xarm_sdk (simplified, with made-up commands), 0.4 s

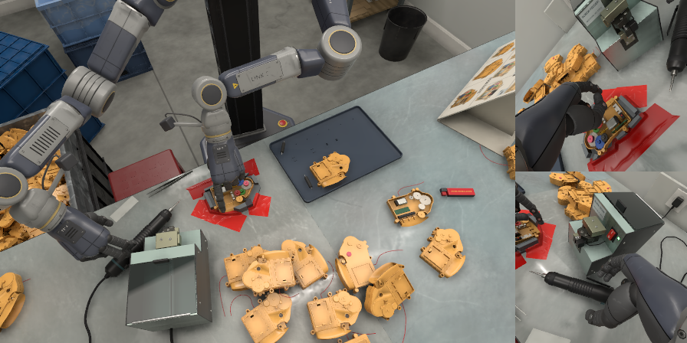R 562 -435 82, -23 20 -95, 85 51 -10, 60, tips 15 10 124, 23 84 125, 6 85 125, -10 40 66, -21 39 60. L 495 -180 51, -2 2 -100, -100 8 3, 0, tips 33 -79 94, 29 -110 121, 5 -40 64, -10 -37 59, -22 -37 55. Base. Camera 883 -178 738, -50 11 -86, 28 96 -4
right.set_servo_cartesian([562.0, -435.1, 82.5, -173.8, -16.8, 119.0])
right.set_gripper_position(532)
right.move_thumb(15.1, 9.5, 124.5)
right.move_index(23.2, 84.5, 125.0)
right.move_middle(6.0, 84.6, 125.3)
right.move_ring(-10.0, 40.2, 66.3)
right.move_little(-21.4, 39.3, 59.7)
left.set_servo_cartesian([495.4, -180.0, 50.9, 178.6, 1.1, -94.7])
left.set_gripper_position(0)
left.move_thumb(33.1, -78.5, 94.4)
left.move_index(28.9, -110.0, 121.2)
left.move_middle(5.5, -40.2, 64.0)
left.move_ring(-9.6, -37.4, 58.8)
left.move_little(-21.8, -36.7, 55.2)
base.move(0.0, 0.0, 0.0)

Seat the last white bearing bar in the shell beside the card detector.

right.set_servo_cartesian([561.8, -435.2, 82.3, -173.8, -16.8, 119.0])
right.set_gripper_position(536)
right.move_thumb(15.3, 9.7, 124.5)
right.move_index(23.7, 85.3, 124.6)
right.move_middle(6.0, 84.8, 125.3)
right.move_ring(-10.0, 40.3, 66.3)
right.move_little(-21.0, 39.6, 59.5)
left.set_servo_cartesian([469.0, -157.6, 47.5, 179.7, 0.3, -110.3])
left.move_index(29.0, -110.1, 121.8)
left.move_middle(5.5, -40.2, 64.3)
left.move_ring(-9.7, -37.5, 59.4)
left.move_little(-21.8, -37.7, 54.4)
base.move(-0.1, 0.0, 0.0)
